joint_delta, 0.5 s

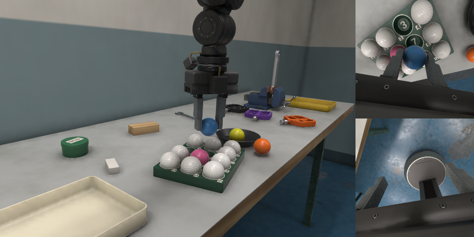R joints 123 -5 -106 95 -68 31 -169, 456 38 229, 0 0 -100, 0 -100 0, 110. L joints 98 41 -103 78 -84 7 141, 584 382 94, 0 0 -100, 25 -97 0, 41. Torso joints 661. Camera -4 511 258, 96 -9 -25, -9 -100 3

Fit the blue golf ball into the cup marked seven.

R497500499501501496501500 L497492424504577513514489 T503
